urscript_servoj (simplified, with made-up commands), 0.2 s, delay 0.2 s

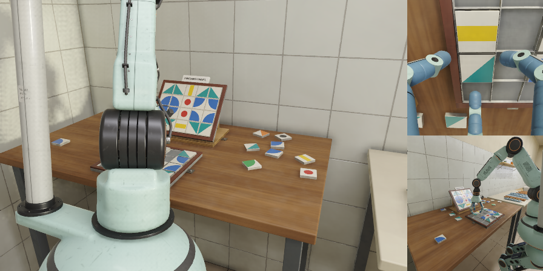R joints -32 23 111 -8 38 -112, 369 242 44, 0 0 -100, -86 51 0, 67, tips 0 -42 147, 36 21 147, -35 20 147. Torso joints 237. Base. Camera -494 -351 471, 85 38 -37, 40 -92 -1
servoj([-0.5557, 0.3951, 1.9352, -0.1396, 0.6704, -1.9464])
rq_move(135)
set_thumb([0.000, -0.042, 0.147])
set_index([0.036, 0.021, 0.147])
set_middle([-0.035, 0.020, 0.147])
set_torso([0.237])
set_base([0.000, 0.000, 0.0000])

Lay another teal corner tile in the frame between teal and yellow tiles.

servoj([-0.3378, 0.3128, 2.0235, -0.0980, 0.6500, -1.9088])
rq_move(136)
